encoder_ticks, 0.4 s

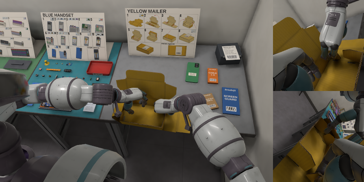R joints 40 60 -37 115 81 -50 -72, 594 -235 44, 44 4 -90, -7 100 1, 0, tips 18 48 152, 25 65 154, 6 67 154. L joints 72 32 -78 122 25 -71 52, 556 -100 78, 7 -6 -100, -80 59 -9, 46, tips 21 -25 153, 30 -91 154, 6 -92 154. Torso joints 496. Base. Camera 22 -358 986, 55 25 -79, 29 -95 -10
2507,2736,1628,3359,2975,1482,1231,0,18,48,152,25,65,154,6,67,154,2867,2408,1158,3440,2331,1244,2638,46,21,-25,153,30,-91,154,6,-92,154,496,0,0,2048

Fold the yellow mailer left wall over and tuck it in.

2506,2734,1626,3356,2972,1481,1231,0,26,74,142,28,46,146,7,61,151,2912,2483,1155,3464,2452,1421,2469,65,21,-15,153,30,-101,154,6,-101,154,496,0,0,2048
